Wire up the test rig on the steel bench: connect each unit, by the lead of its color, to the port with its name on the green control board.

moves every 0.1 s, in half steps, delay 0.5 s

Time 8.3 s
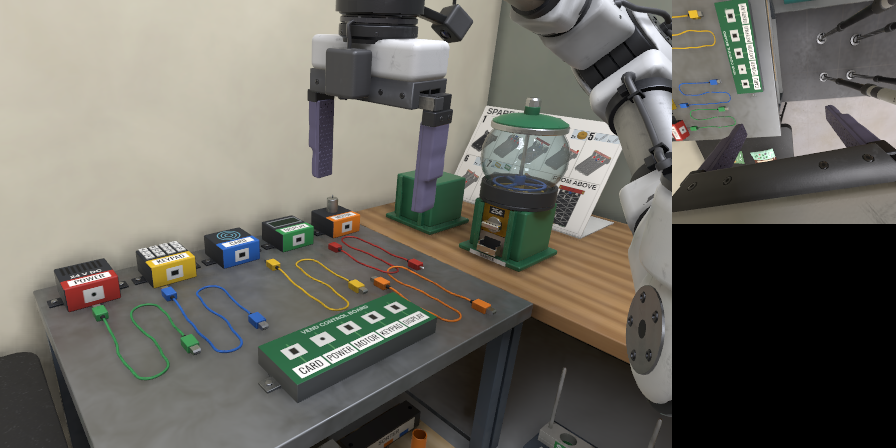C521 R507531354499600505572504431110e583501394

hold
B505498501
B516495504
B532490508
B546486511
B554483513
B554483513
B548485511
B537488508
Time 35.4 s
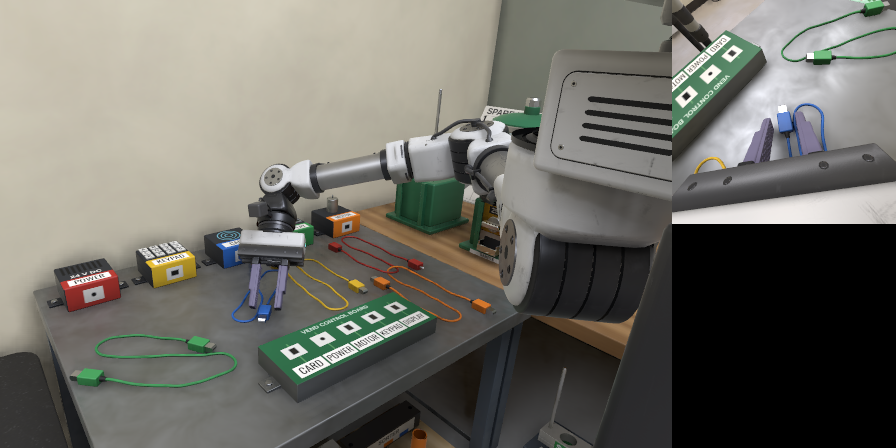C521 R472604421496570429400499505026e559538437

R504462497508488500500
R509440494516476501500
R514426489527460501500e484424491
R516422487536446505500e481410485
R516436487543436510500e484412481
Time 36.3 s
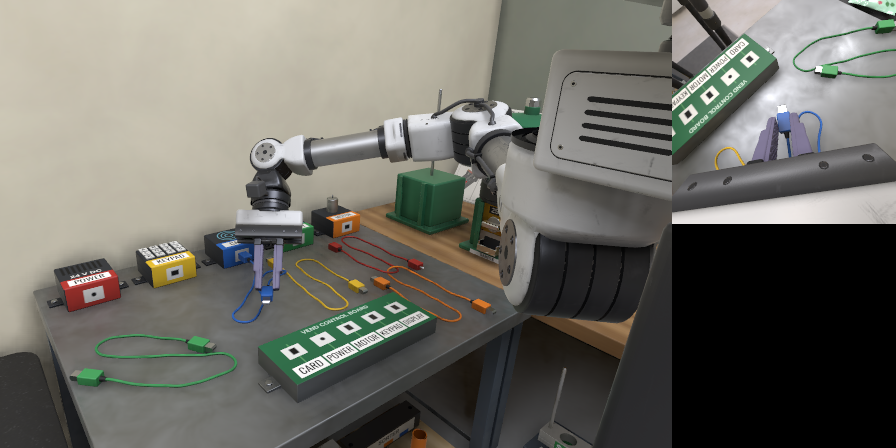C521 R474593420506578438401499489017e557528436

R500494498531434535500
R499492494528434537500
R497492493522434541500e574516494
R496490491517432544500e582534492
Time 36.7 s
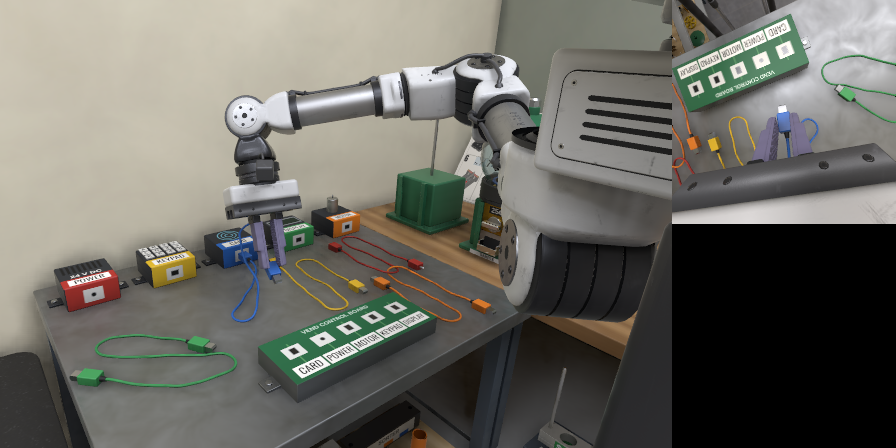C521 R477583417519594471416499445017e556514432

R495490487511432545500e590554491
R498492478505432546500e591578488
R504496467499432547500
R516502444493432546500
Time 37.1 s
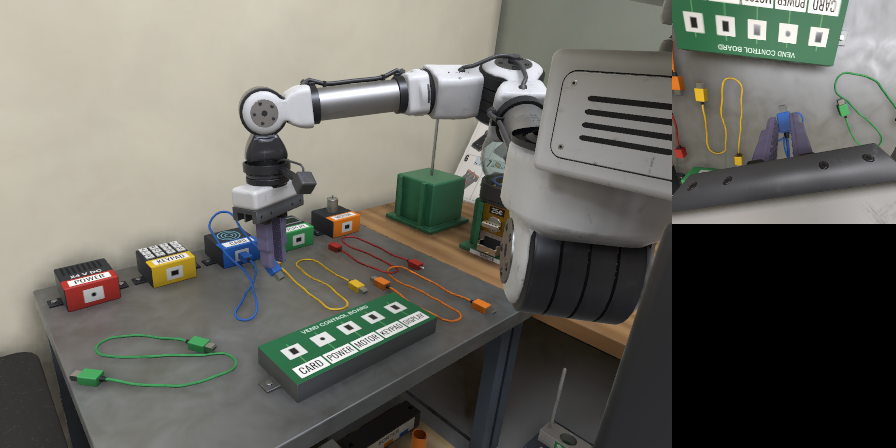C521 R477581417502600499452500413017e566515432

R531510419488432545500e594638459
R541520405485436540500e580634450
R541528408484446534500e565620445
R535534426484458523500
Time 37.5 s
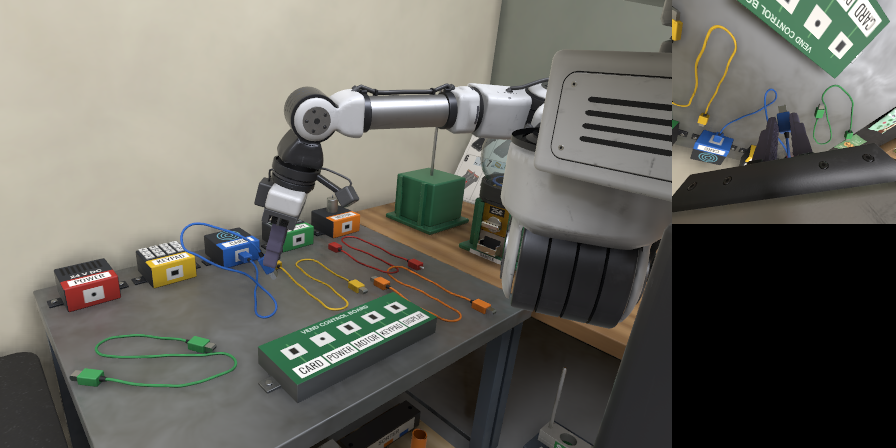C521 R476579414470595500498500400017e583525430

R527538450489472514500
R519536470493484507500
R511528486
R505516493500498500500
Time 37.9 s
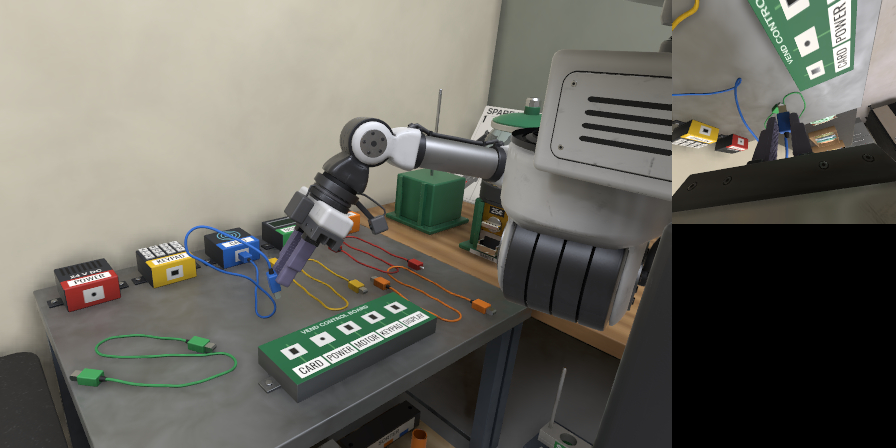C521 R482580399447581475544500410017e602551422

R502508498
hold
hold
hold
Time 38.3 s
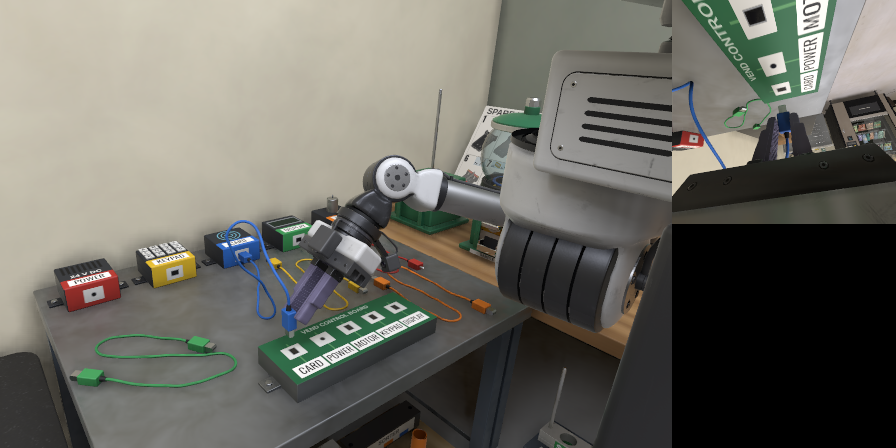C521 R488587388444571457562500421017e608568414

hold
R503504504
R503512507
R503518507502500502500
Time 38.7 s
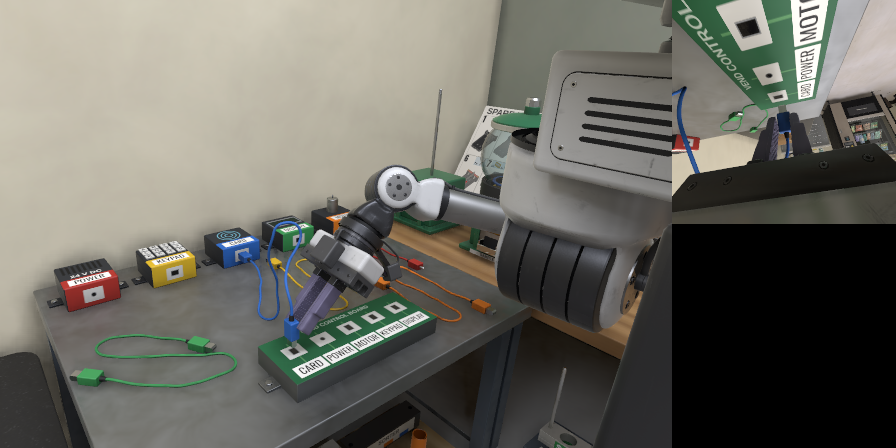C521 R488590387445571456563500422017e609569412

R503520506
R503518504
R500514502
R500508500500502498500
hold
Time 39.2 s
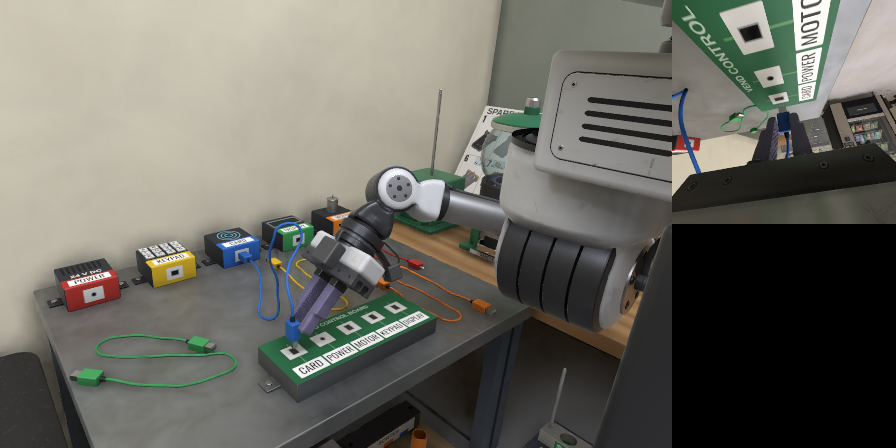C521 R489591387445571456563500422017e610570412

hold
R500510500502500498500
R498516500e497492505
R498520498503500495500e497492507
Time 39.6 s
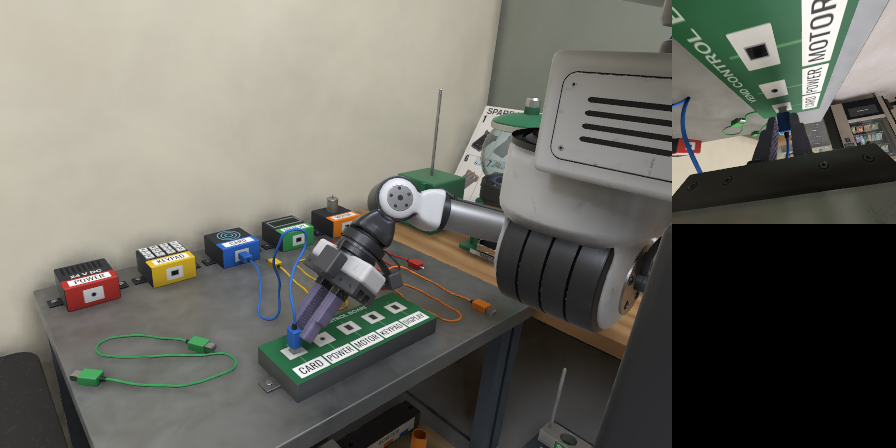C521 R489594388444571457563502422017e611572410

R498524498e493492507
R498528498505500493500e491498508
R496526499e491500508
hold
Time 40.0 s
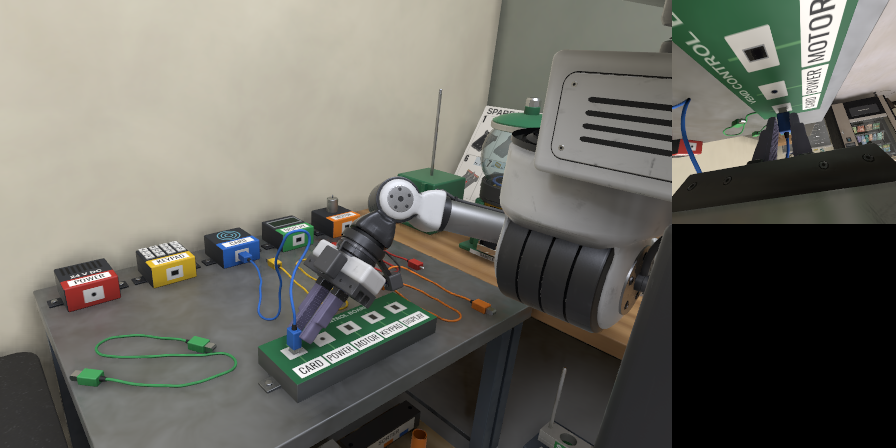C521 R489594388444571457562502421017e611572410

hold
R498520498503498495500
R500512500502498498500
R500506500500498500500
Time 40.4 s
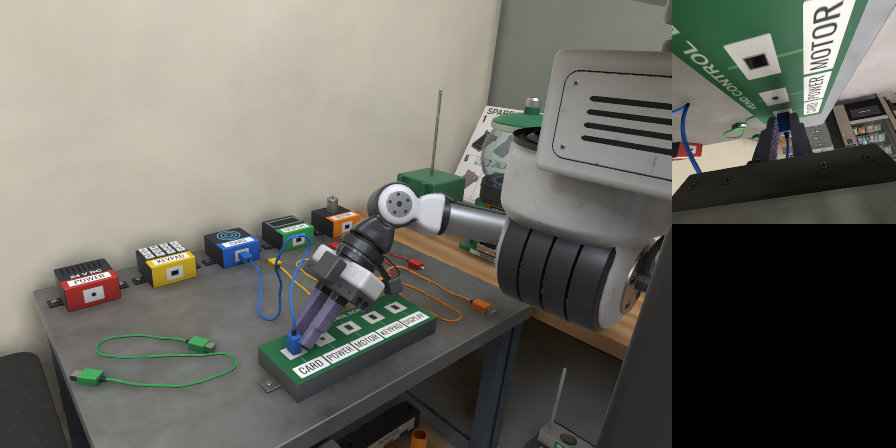C521 R489596388444571458562502421017e611571410

R502498500498498502500
hold
hold
R502498500500500500500
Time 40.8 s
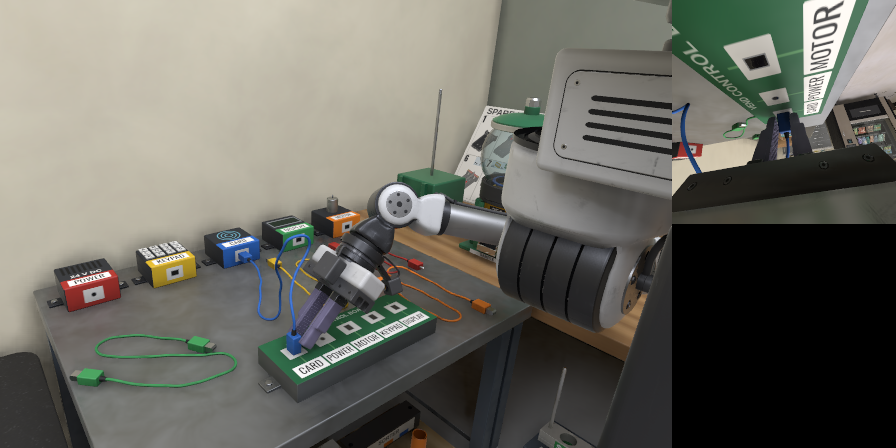C521 R489596388444571458562502421017e611571410

hold
R502498502500500500514
hold
hold
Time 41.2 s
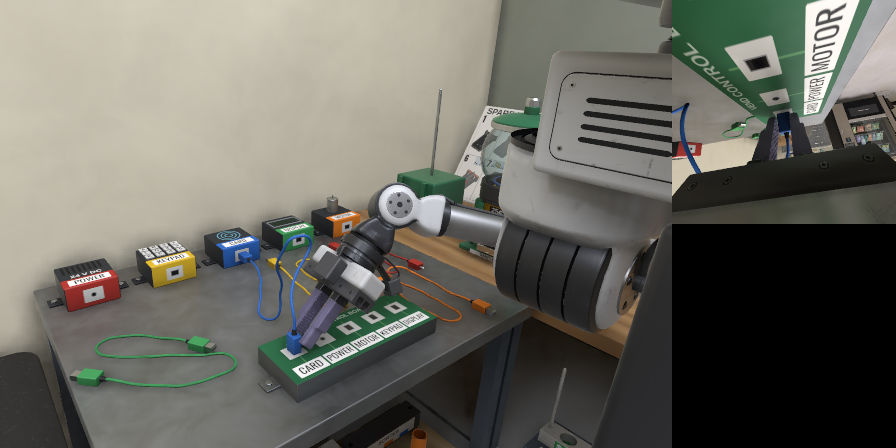C521 R489596388444570457562502422017e611573409

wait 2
R500500500
R500498500
R505488503
R512474510500504498500
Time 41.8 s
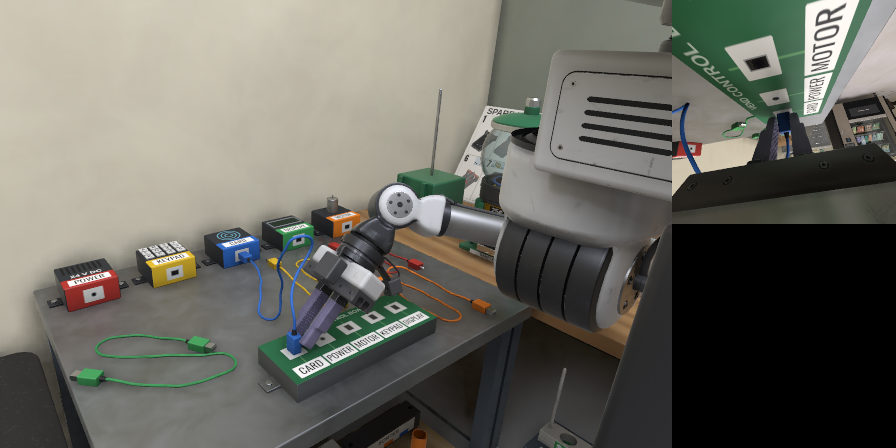C521 R489596388444570457562502422024e611572409

R520446517503508495500
R522420520507512493500e514436511
R522394520508518488500e510406520
R522380518509526484500e506386521
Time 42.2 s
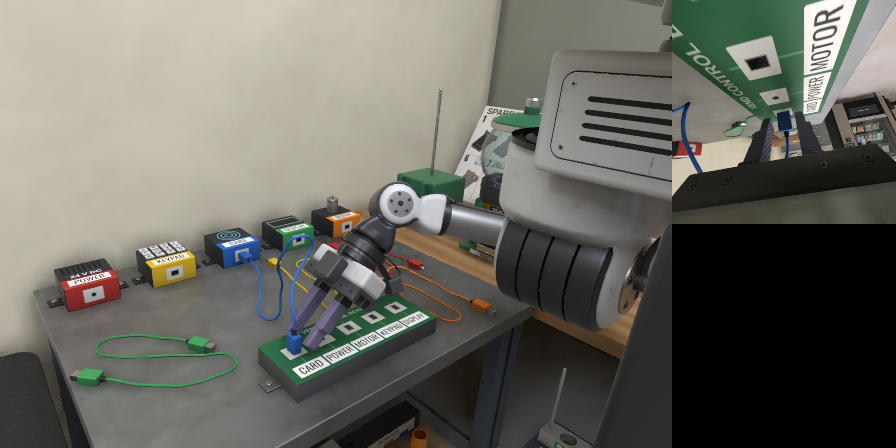C521 R489595388444570457562502422031e611572409

R533388524512534477500e512376508
R550408535513540471500
R580444554511550463500e540378454
R607476569510558457500e551390427
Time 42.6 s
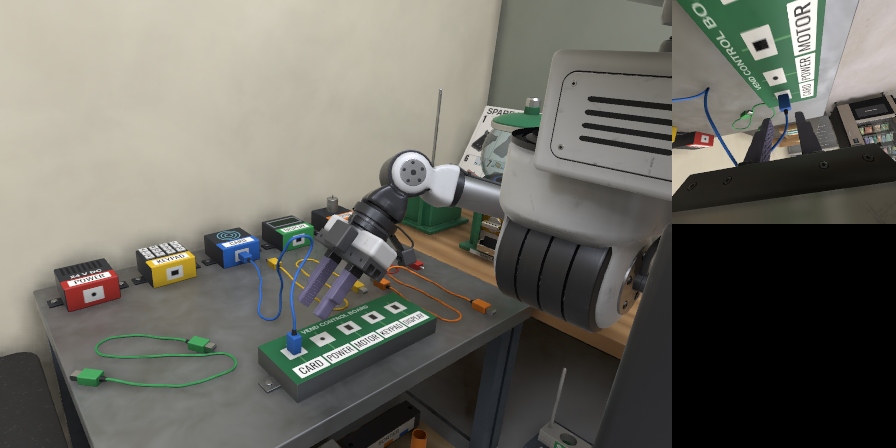C521 R493583392444574463557502418031e614565410

R625496578507564452500e548404419
R631502578502564449500e533412426
R635504578494566448500e518416435
R636504573490566449500e504418446
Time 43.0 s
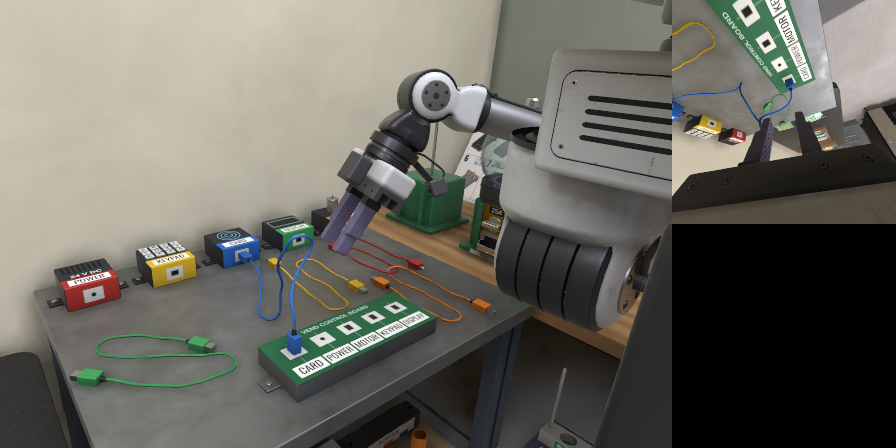C521 R501562398451586483535501406031e616541411

R636504571484566450500e493430465
R631506566479564453500e489468494
R615526557476560458500e487496517
R592554543477554464500
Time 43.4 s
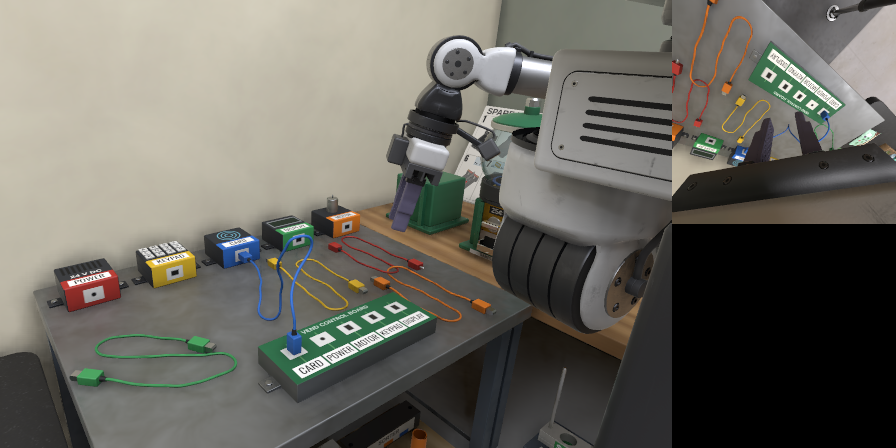C521 R526561414480598502491501400031e626521396

R560590527478544472500
R535614514482534479500e484530544
R518622507485526485500e482530544
R511608502488522488500e485530538
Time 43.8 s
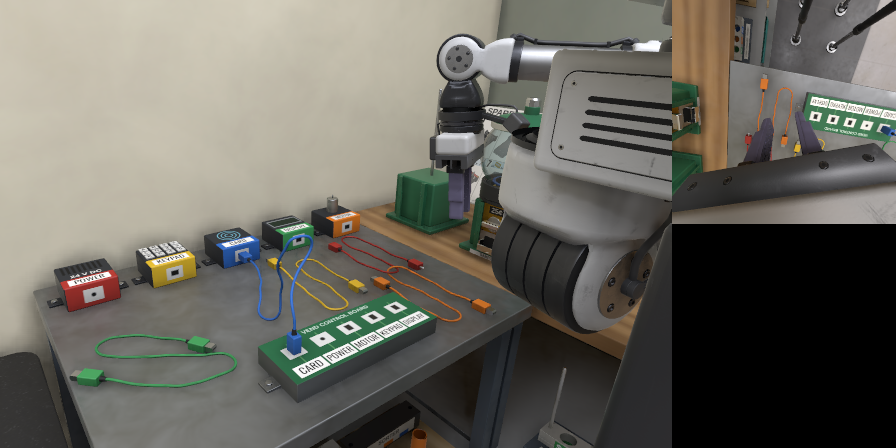C521 R553562428512599492448499415031e626508389

R506574499493514493500e491528526
R502544500497508496500
R500518500
hold
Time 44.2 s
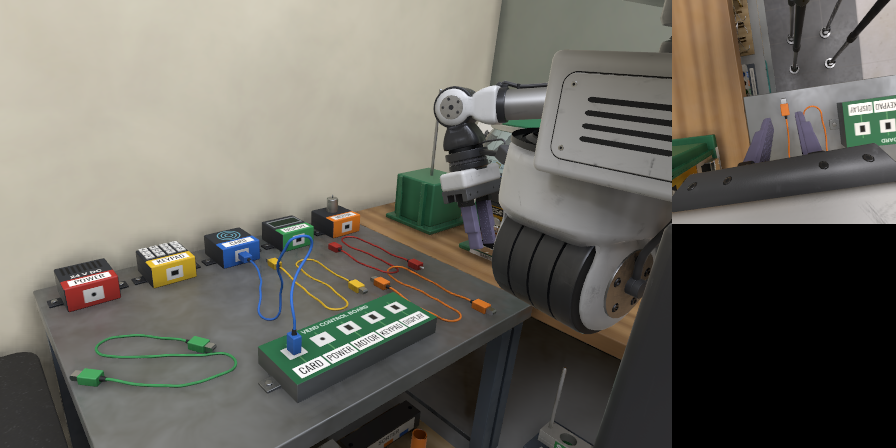C521 R564581433524593472425499434031e623512396

R500500500500500500500
hold
R500502500
R502508498500498500500
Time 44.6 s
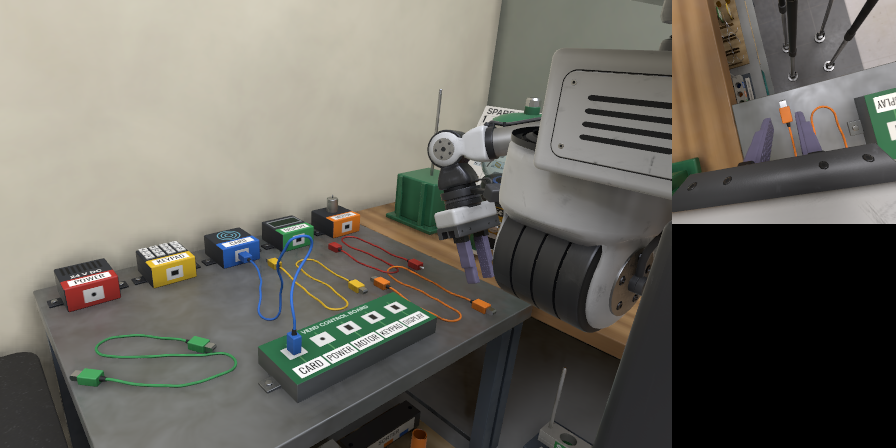C521 R565595433526590465419500441031e621517402

R503516495500494500500
R505528493498492500500
R505536493498492500500
R503538495500494500500
R500530498
R500522498
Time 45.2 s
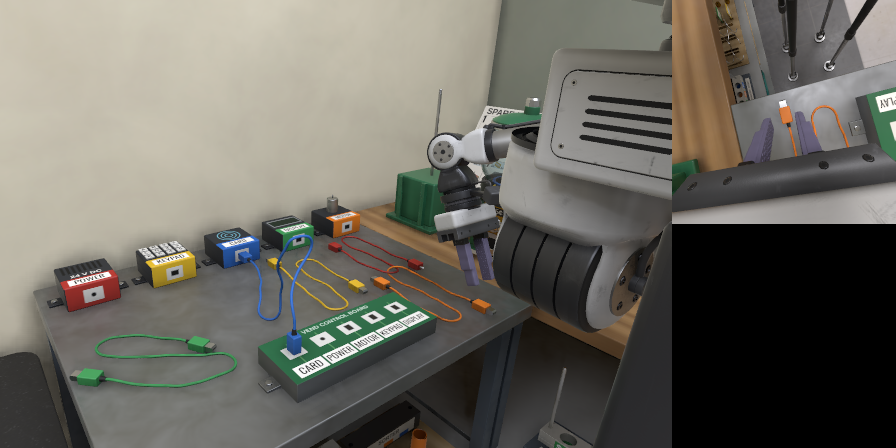C521 R565596433526590465419500441031e621518402

R500514500
hold
R500502500
hold
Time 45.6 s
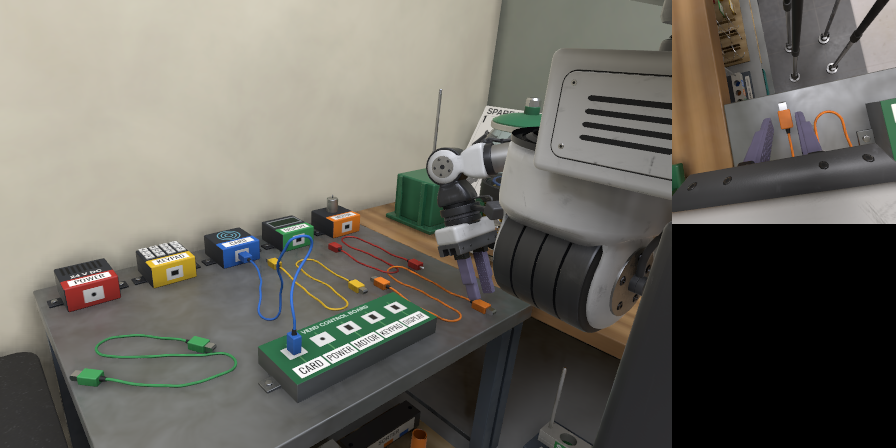C521 R566602432527590466423499437031e621522403

hold
R500500500500500500469
hold
hold
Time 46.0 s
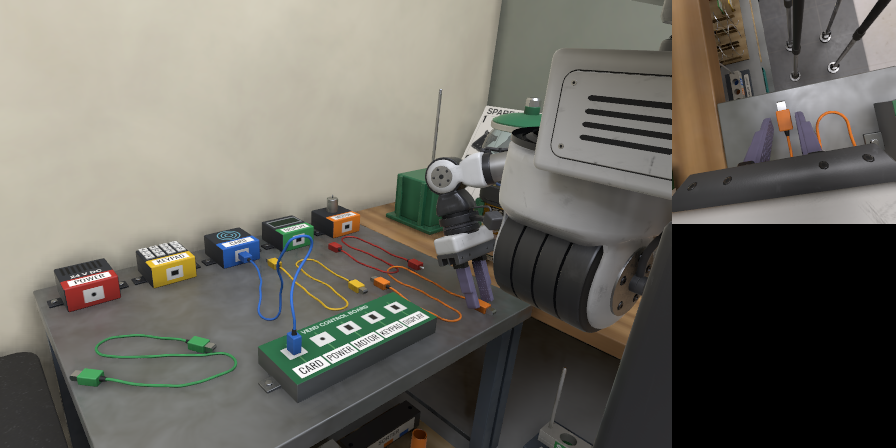C521 R566606432528590466423500436031e621524403

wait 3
R500492500500498500500
R500480500500496500500e494480499
R500454502500488500500
R499422504500480500500
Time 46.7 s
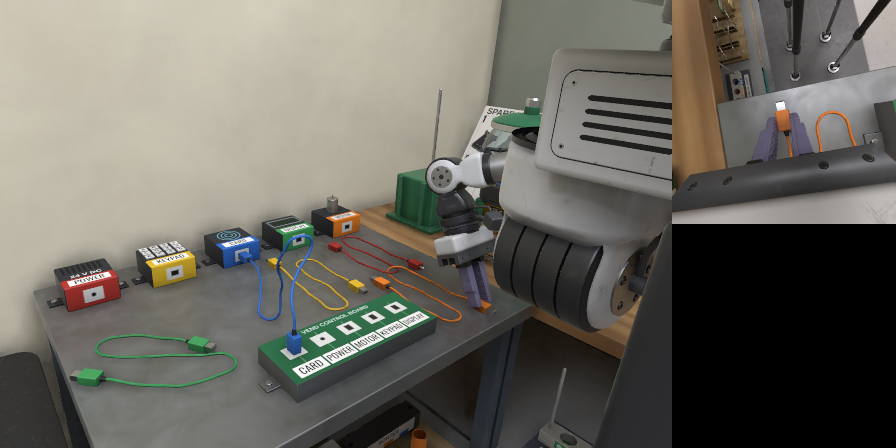C521 R566606432528590466423500436018e621524403

R497394507500470500500
R496376509500464500500e486434482
R492370514498458500500e487446486
R489374518498454500500e489472496
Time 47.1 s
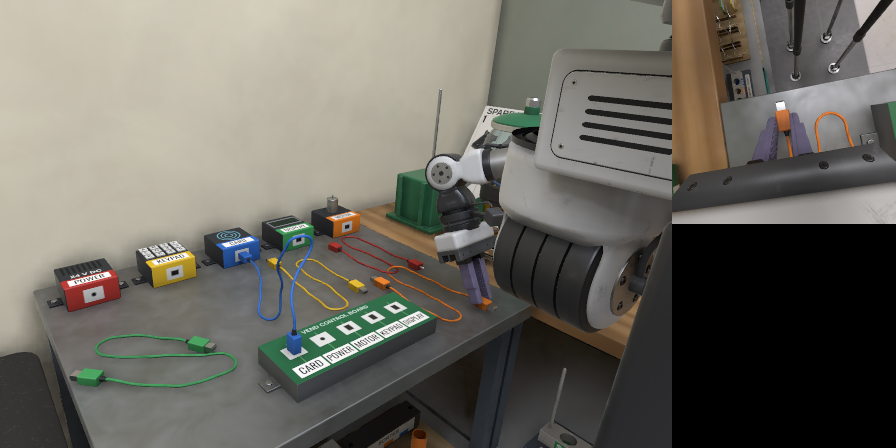C521 R566603432528590466424500435017e621523403

R484398532498446500500e484490511
R473430550500436498500
R460462567500426498500
R450484579500420500500e459496541
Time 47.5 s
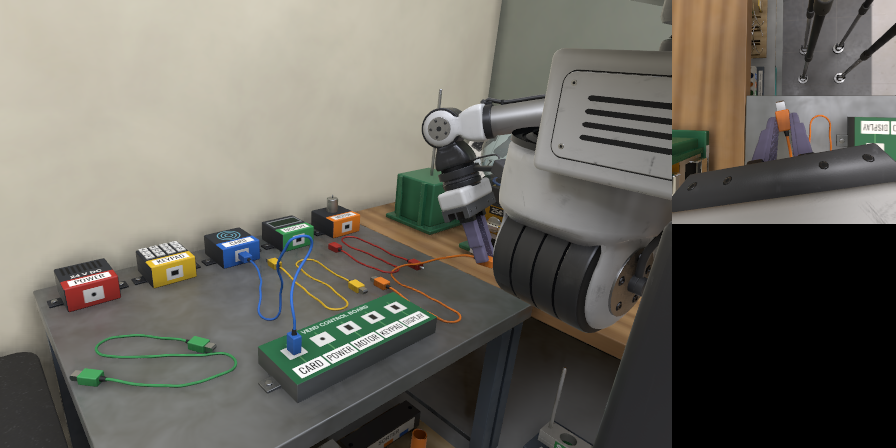C521 R565581433535590474440500420017e620512400

R447498586500416502500e462494534
R446502588500414502500e467502531
R443502586500414502500e475514529
R441502587502414502500e483520526
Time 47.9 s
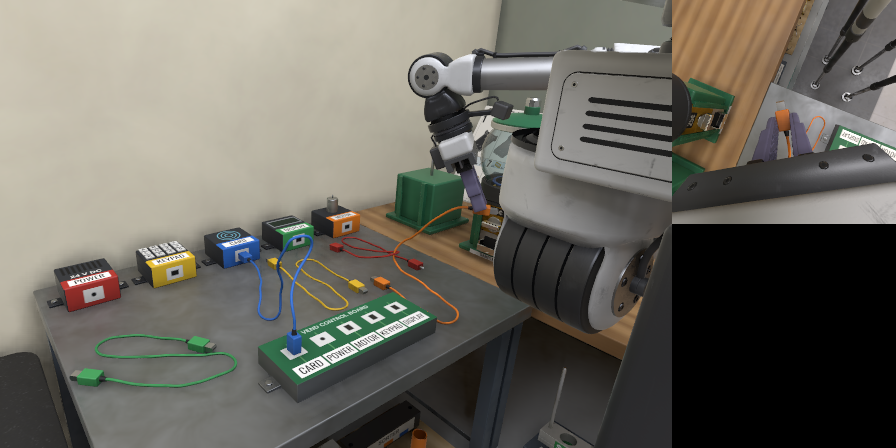C521 R561562441543590490477500403017e616507401

R441502587502414502500e488520521
R441502587500414502500e492528520
R441502585500414502500e494544523
R441502585500414502500e498546521
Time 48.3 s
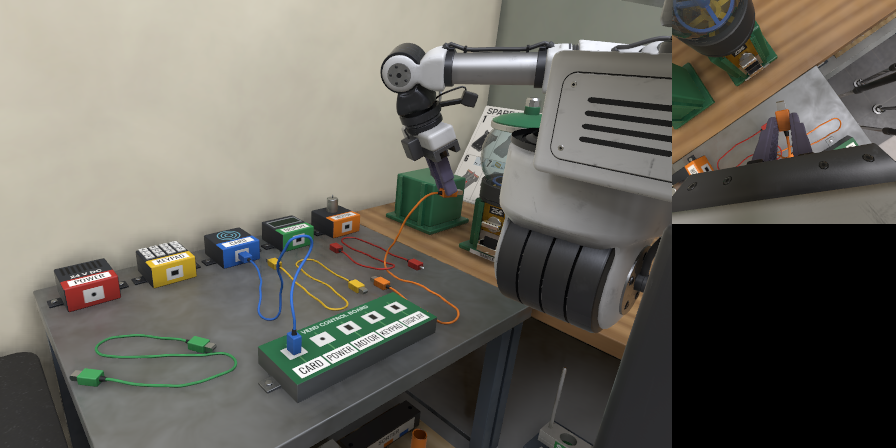C521 R550561458541590514536499407017e608507409

R441504583500414502500e494540520
R440506581500414502500e490540520
R445520572503418504500e492548520
R456548557501428504500e497558517
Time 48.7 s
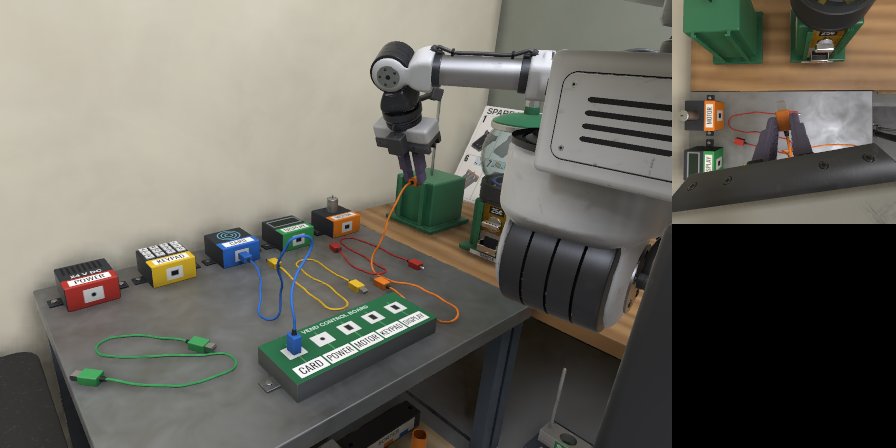C521 R538561475525590535582499443017e605511414

R469582541500438502500e504568511
R480612524500446502500e511566504
R487628515500454502500e514568499
R490626512500460502500e508570500
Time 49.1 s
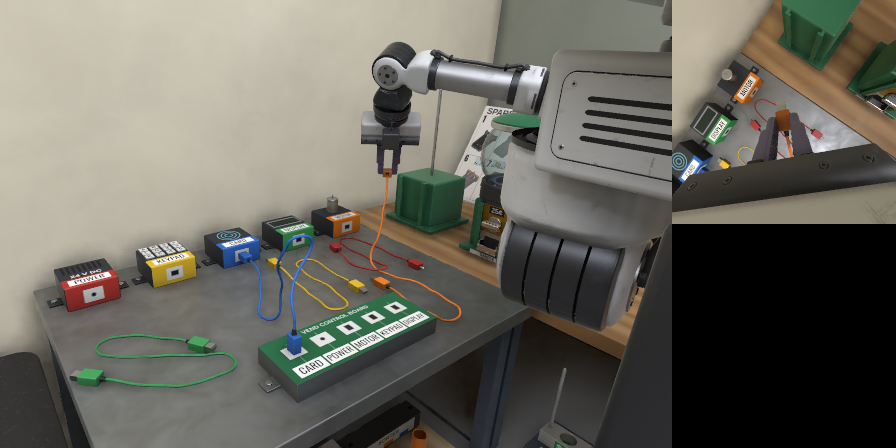C521 R525562491501590543600499500017e602520419

R486606513500466502500e497562505
R483580518500474500500
R483552520500484500500
R487528517500490500500
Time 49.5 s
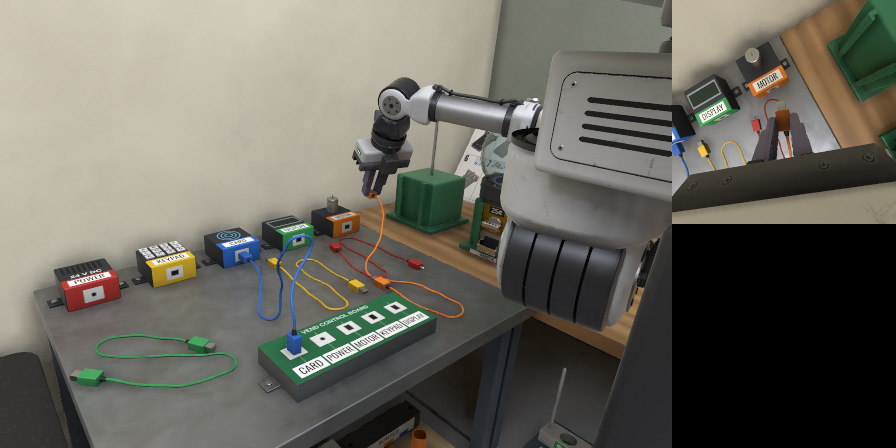C521 R519579499482590540591500542017e602532422

R492514510
R496504503
hold
hold
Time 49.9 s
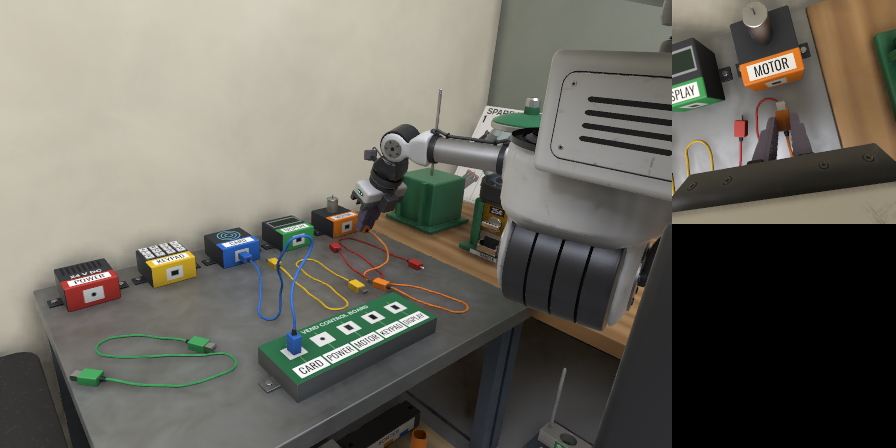C521 R516599502473590535580500561017e602544423

hold
hold
R497500505
R494498511502498502500
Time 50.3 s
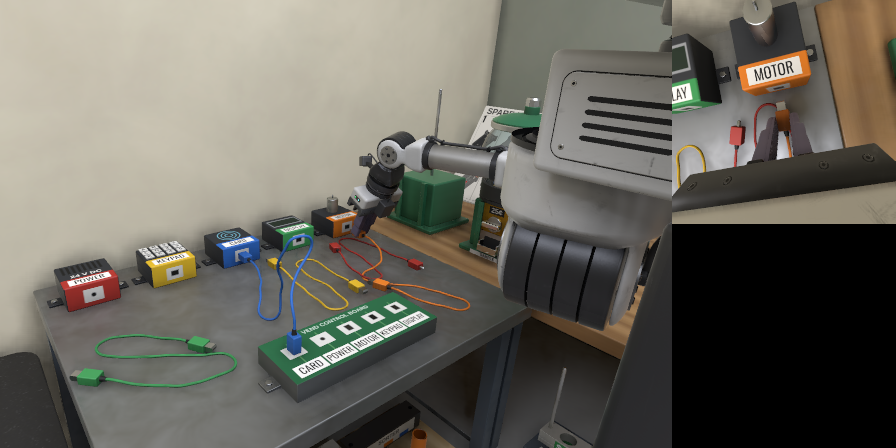C521 R514602503472590534578500563017e600547424

R491498516503498504500
R489498518503500504500
R487498517503500504500
R487498515
R492500512
R494498509
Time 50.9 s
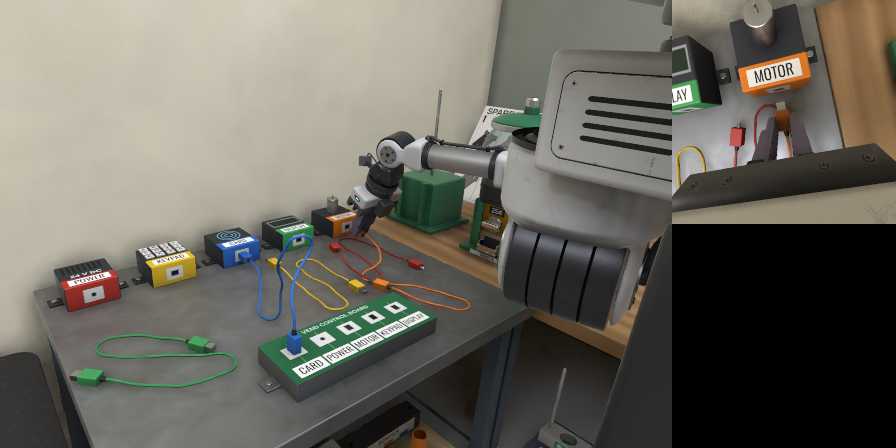C521 R514602504472590534578500563017e599547424

hold
hold
hold
R492500512505500503500
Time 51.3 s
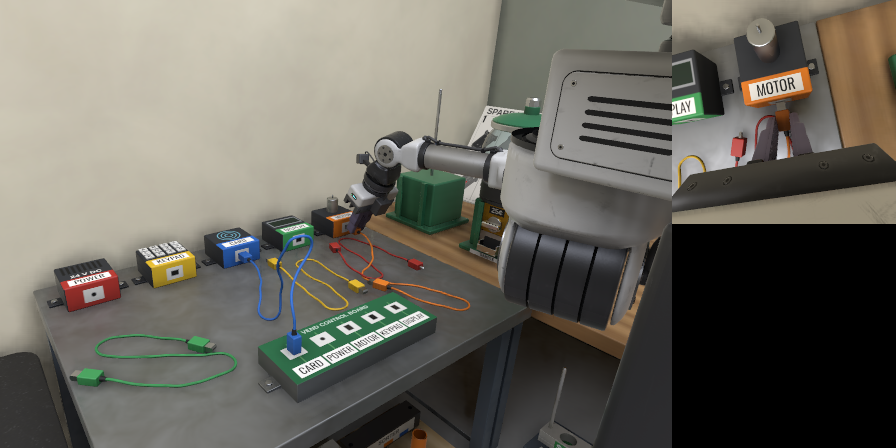C521 R512601508470589535577501563017e597548426

R485502517
R484502521505500505500
R480504524507500505500
R482504524e489498506
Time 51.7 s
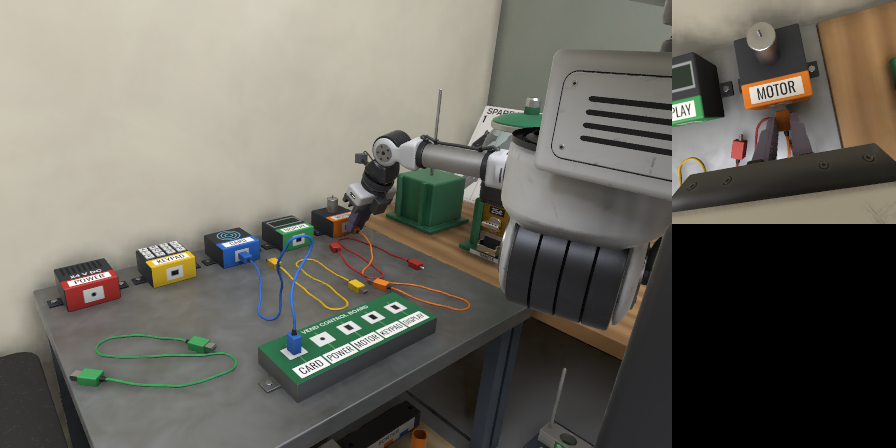C521 R511601508470589535577501564017e596548426

Re491498506
R490502514505500503500
R494500509502500502500
R497500505502500500500
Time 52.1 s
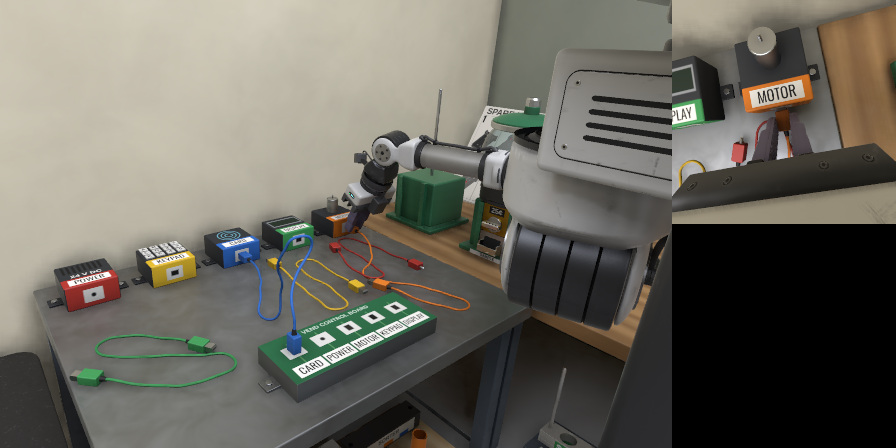C521 R510601510469588535577502564017e595549427

R500498500500500498500
hold
hold
R498498500500500500514
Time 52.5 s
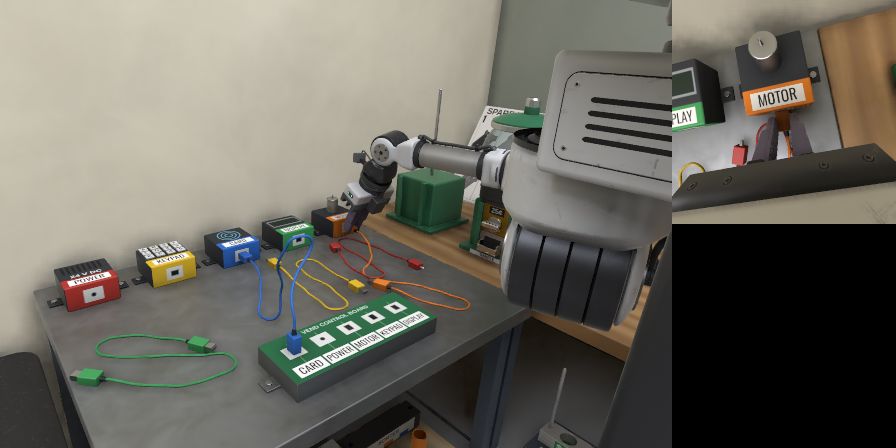C521 R510601510470589535577501564017e594548427

hold
hold
hold
R502500500
R504490497
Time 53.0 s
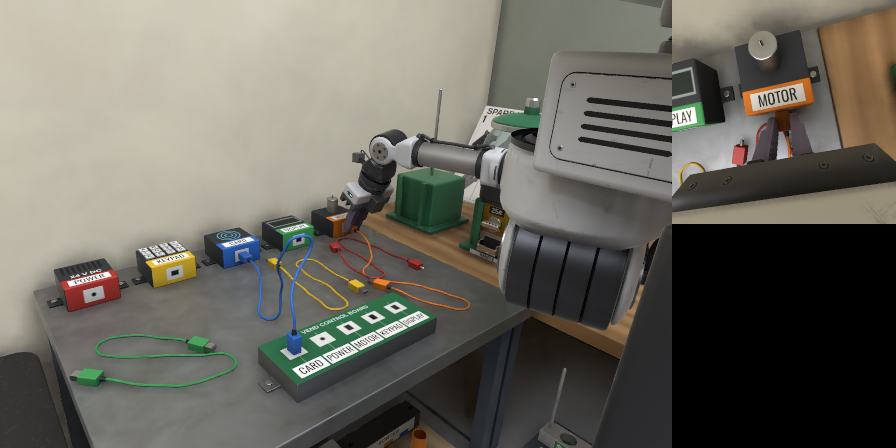C521 R510601510471589534577501564017e593548427

R507472493
R508442488502500502500
R510416488502502502500
R508390488502502502500e515440491
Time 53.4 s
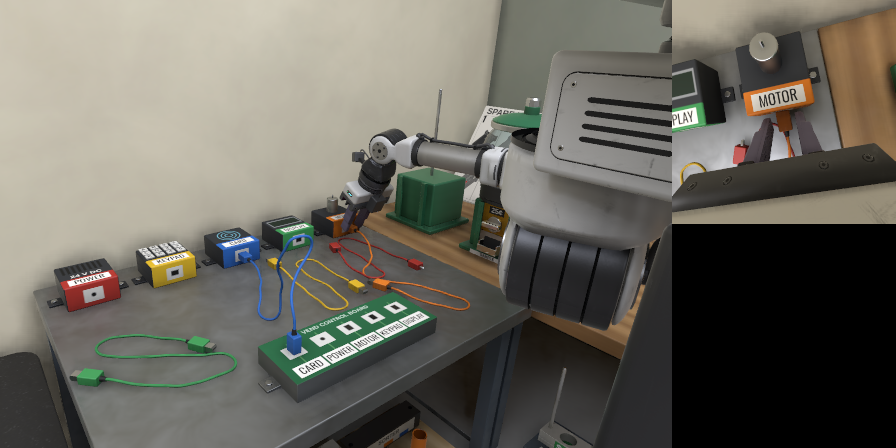C521 R510601510471589534577501563031e593548427

R500376490503504504500e509434492
R491376485507506505500e508438490
R483392475511510506500e512450488
R466428452518516511500e523464481
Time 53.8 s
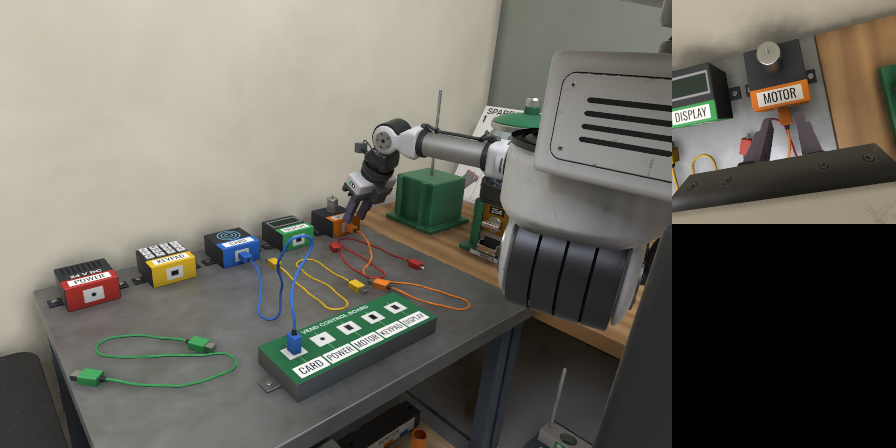C521 R511593509470589535577501563031e595545427

R452464432523522514500e530480478
R454512429525522513500e527500483
R463552444523520512500e515520493
R477594466514514508500e510546500
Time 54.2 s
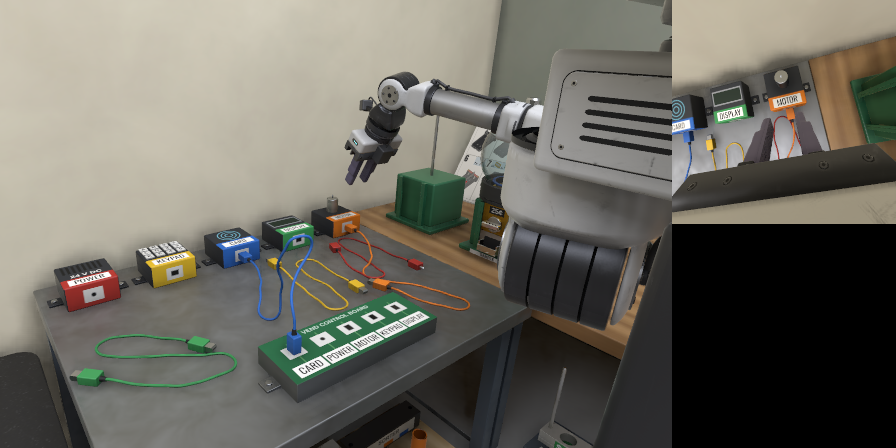C521 R511569506469586540580501561031e598533425

R489616486507508505500e507564503
R497620496505504503500
R500604498504504501500
R500572498
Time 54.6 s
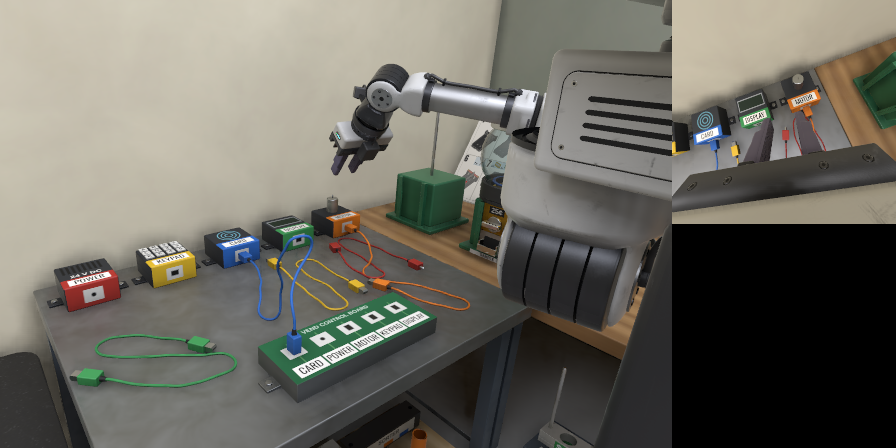C521 R503564493469576557587499549031e603529421

R500542500
R500518502
hold
hold
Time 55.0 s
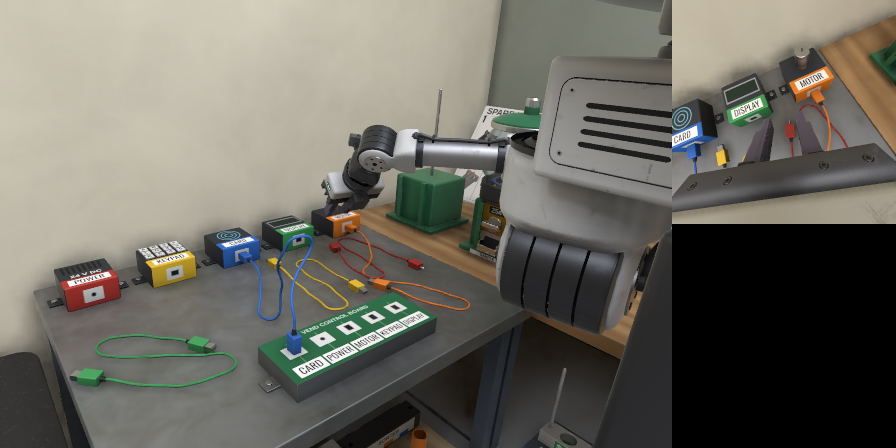C521 R500587489469571563590500544031e604540421

R500500500
R500500500502500502500
R500506500509504504500
R500514502518506507500
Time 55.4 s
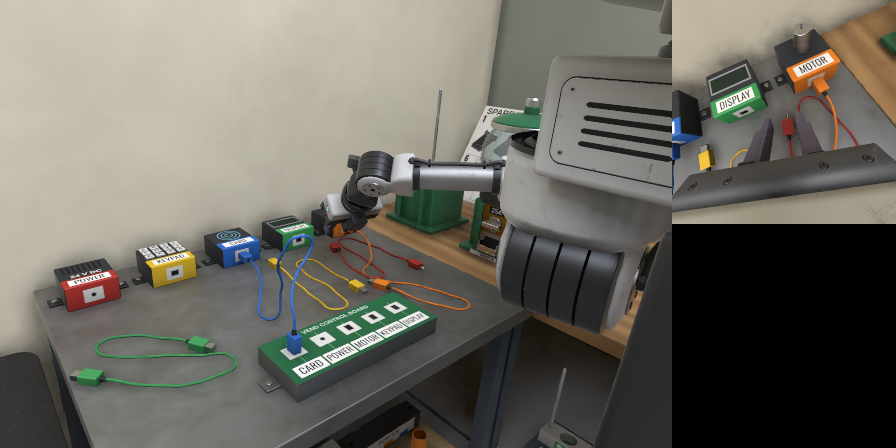C521 R500595489470571564590500543031e604547422

R500524502526510509500
R500530502531512512500
R500532500525510512500
R500532500516506507500
R500524500
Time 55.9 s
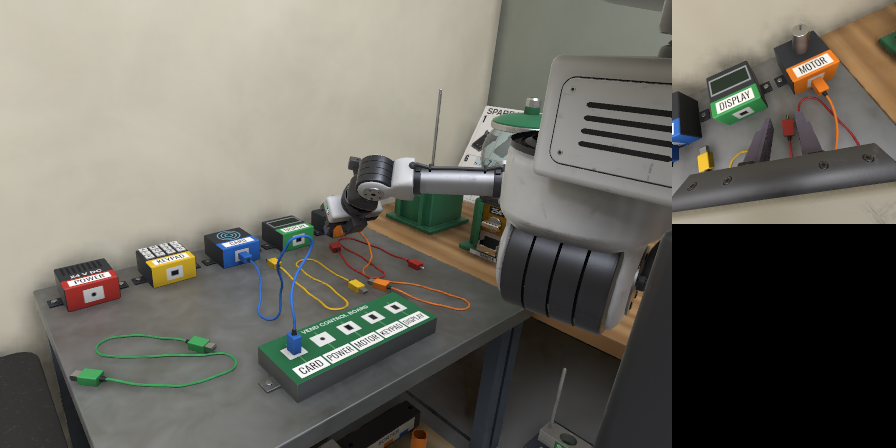C521 R500595489469568567591500542031e604548421

R500516500502502500500
R500508500
R500504500
hold
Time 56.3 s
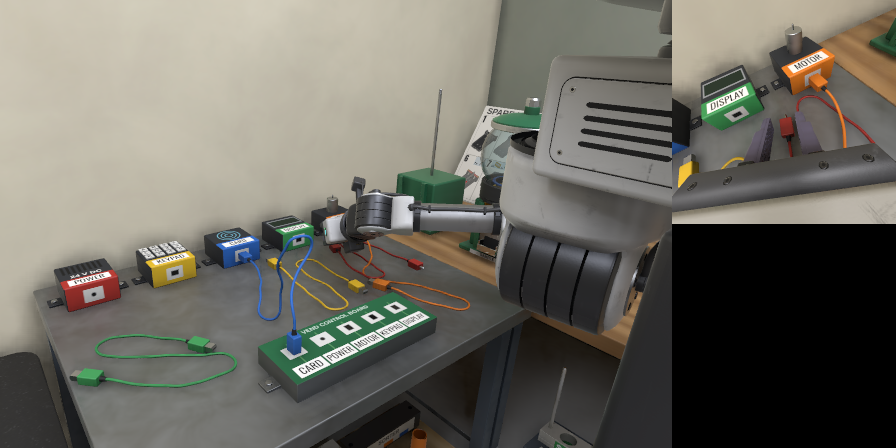C521 R500601490470552580594500535031e605561418

hold
R500500500500500500468
hold
hold
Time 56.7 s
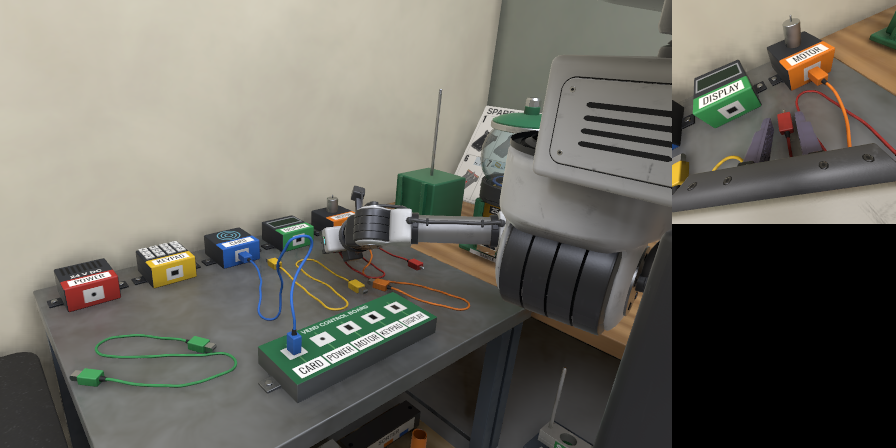C521 R500604489470551581594500534031e605565418

hold
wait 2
R500492500
R500480500498502500500
R502456498496504499500
